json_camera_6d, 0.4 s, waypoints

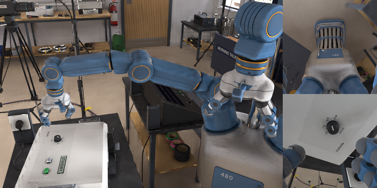R -338 92 1018, -11 83 55, -85 20 -48, 60, tips 0 -42 116, 15 40 117, -15 40 117. L 227 53 586, 0 89 46, -86 -23 45, 115, tips 0 72 116, 15 -71 117, -15 -71 117. Camera 1658, 0 -89 -46
{"right": {"position": [-0.338, 0.092, 1.018], "rotation": [0.509, 0.519, -0.687, -0.854, 0.201, -0.481], "gripper": 0.060, "thumb": [0.000, -0.042, 0.116], "index": [0.015, 0.040, 0.117], "middle": [-0.015, 0.040, 0.117]}, "left": {"position": [0.227, 0.053, 0.586], "rotation": [-0.504, 0.392, -0.770, -0.864, -0.232, 0.447], "gripper": 0.115, "thumb": [0.000, 0.072, 0.116], "index": [0.015, -0.071, 0.117], "middle": [-0.015, -0.071, 0.117]}}

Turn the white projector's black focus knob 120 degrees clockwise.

{"done": true}
